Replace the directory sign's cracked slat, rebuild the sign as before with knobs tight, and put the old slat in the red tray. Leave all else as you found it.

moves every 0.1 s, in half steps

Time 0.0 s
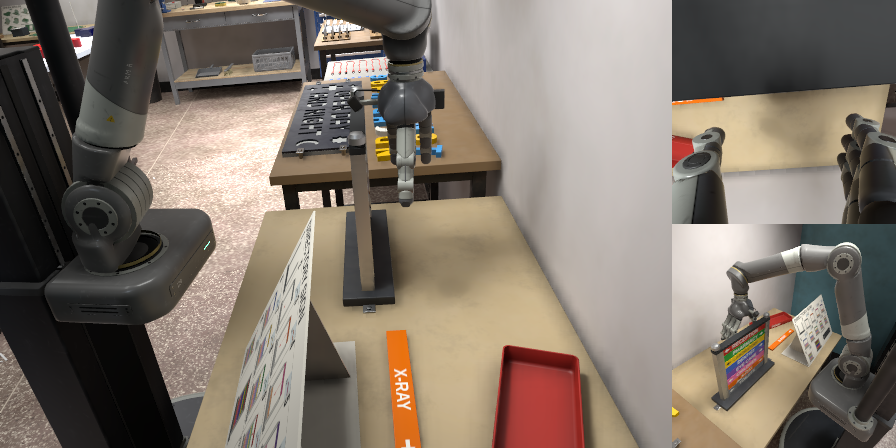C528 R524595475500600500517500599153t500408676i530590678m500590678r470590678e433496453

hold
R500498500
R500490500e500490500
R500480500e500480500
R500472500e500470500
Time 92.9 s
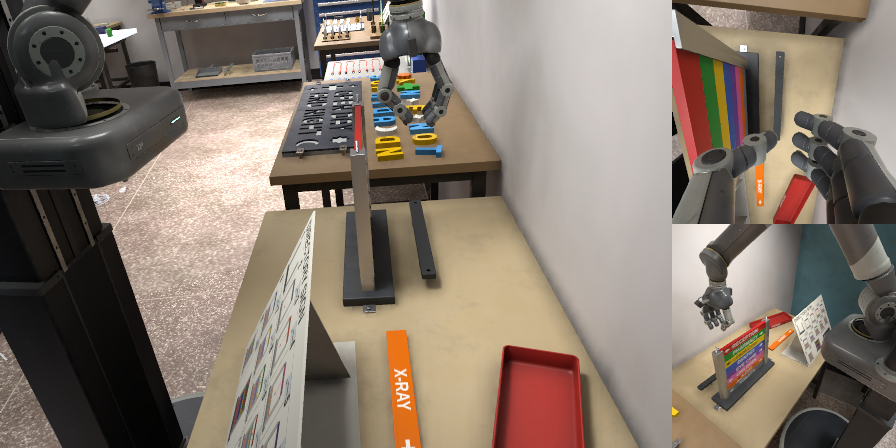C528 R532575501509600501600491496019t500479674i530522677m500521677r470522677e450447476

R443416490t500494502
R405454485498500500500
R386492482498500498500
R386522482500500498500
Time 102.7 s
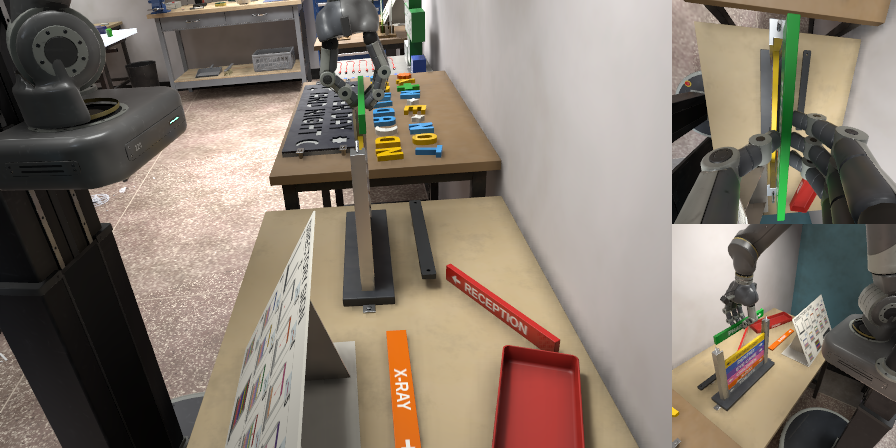C528 R507563497511599500599489497006t500485675i530514677m500514677r470514677e426432468

R603518539498500500500
R611536542
R601558539e590568552
R591580534
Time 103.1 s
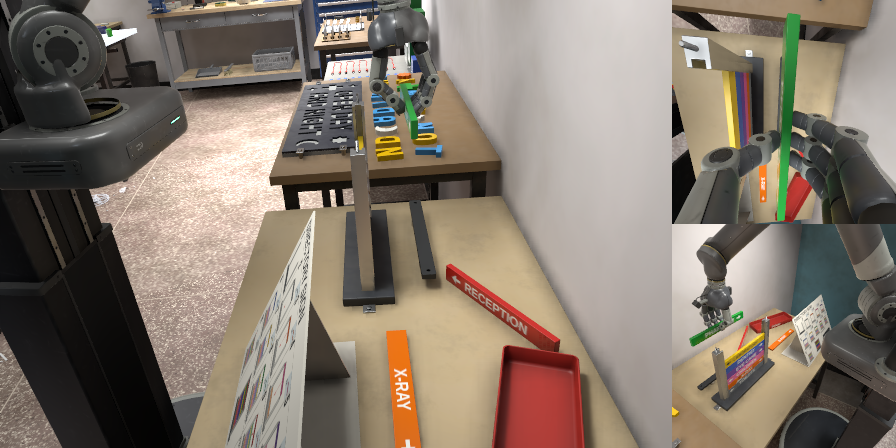C528 R530574506510600499599490497006t500485674i530514677m500514677r470514677e445445479

R574600529
R562612522
R551618518
R550618521
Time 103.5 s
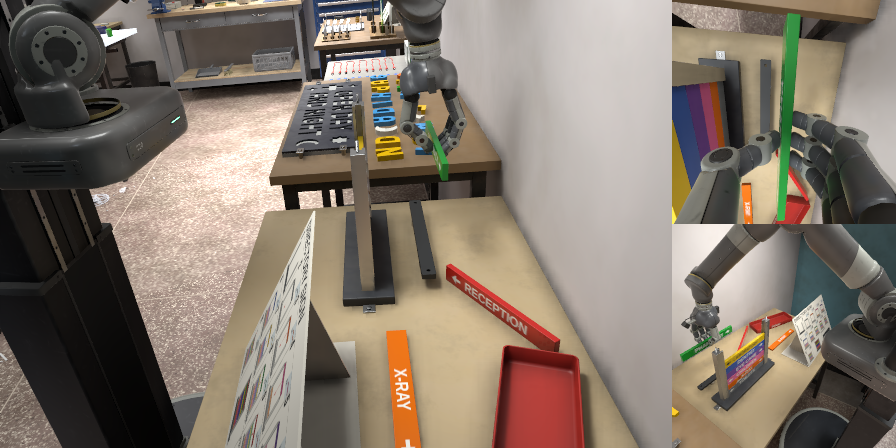C528 R544598511510600499599490497006t500485674i530514677m500514677r470514677e463464487

R549620519
R549620519
R545620517
R537618513
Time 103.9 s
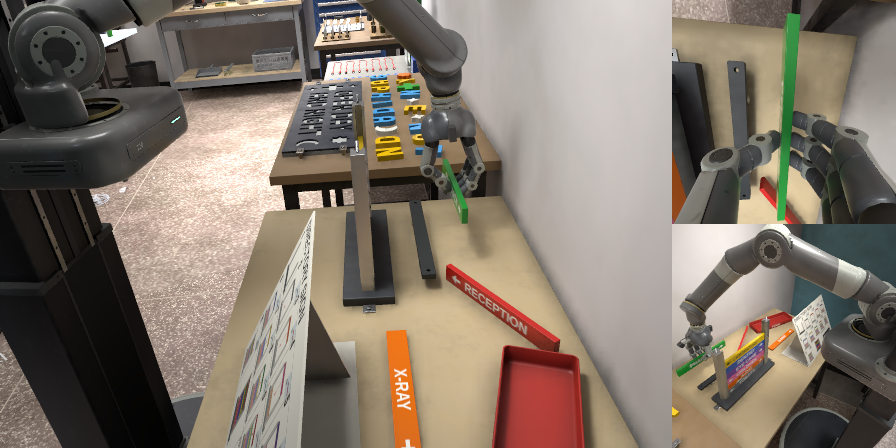C528 R554625515510600498599490497006t500485674i530514677m500514677r470514677e476489491

R521610509
R506596504
R500568500
R500540498t500520490i500488496m500489496r500488496
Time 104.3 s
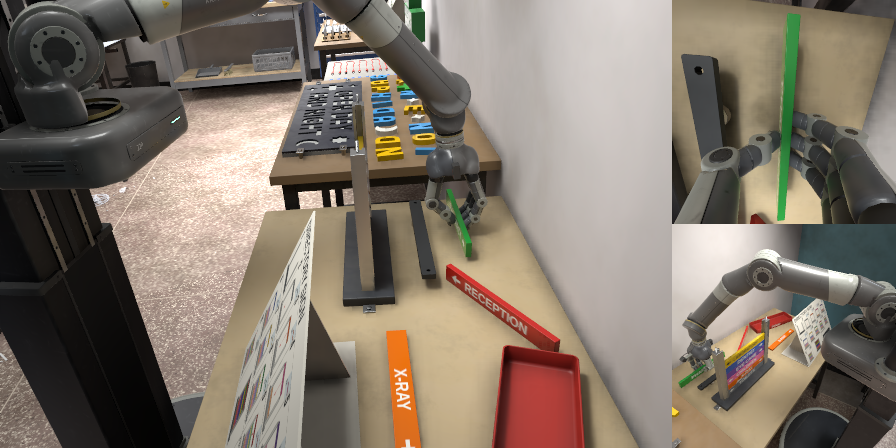C528 R556644516510599499599490497006t500485675i530514677m500514677r470514677e480507492

R500516500t500507497i500496499m500496499r500496499
Rt500499500i500501500m500501500r500501500
R498500500t500498500i500502500m500502500r500502500
Rt500497500i500503500m500503500r500503500
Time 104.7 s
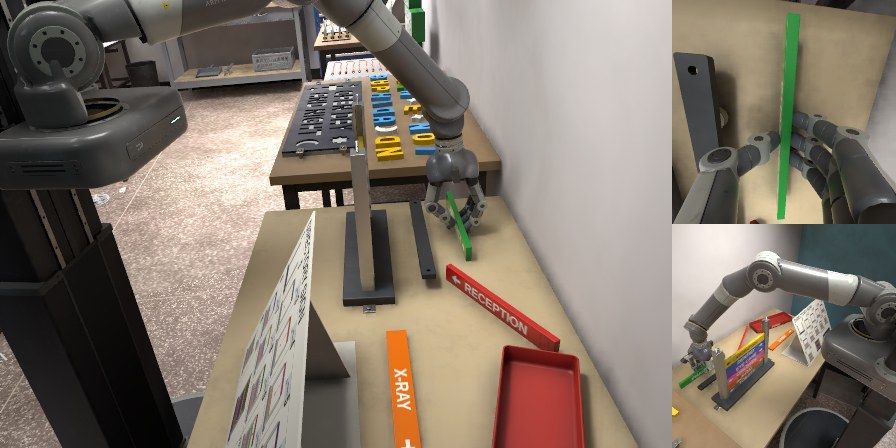C528 R556645516511599499599489497010t500483675i530516678m500516678r470516678e481508492

Rt500496500i500504500m500504500r500504500
Rt500493500i500506500m500506500r500506500
hold
Rt500495500
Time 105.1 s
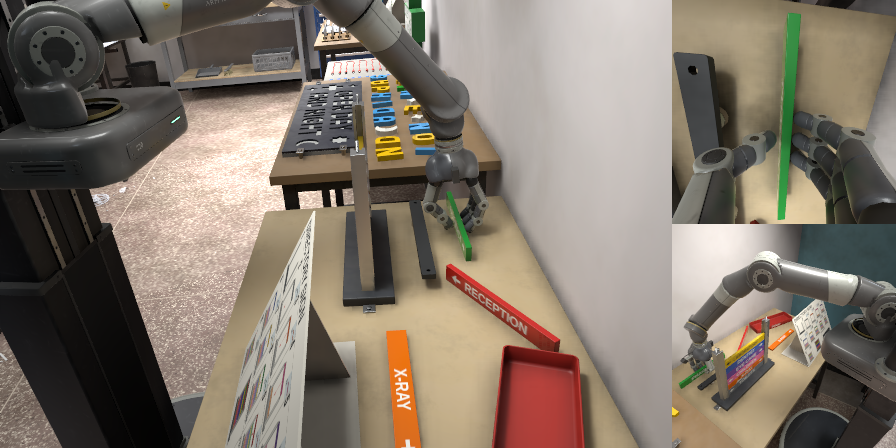C528 R556645516511599499599489497021t500478675i530521678m500521677r470521678e481508492

Rt500497500
Rt500498500
Rt500499500
Rt500500501
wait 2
R500466500
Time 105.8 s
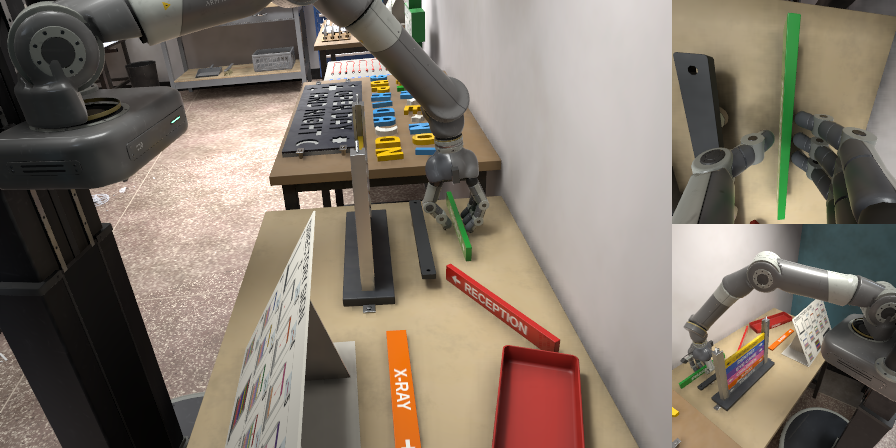C528 R556644516511599499599489497025t500475676i530523678m500523678r470523678e481508492

R496432498t500498500i500502500m500502500r500502500
R475406490
R451398481
R438394476
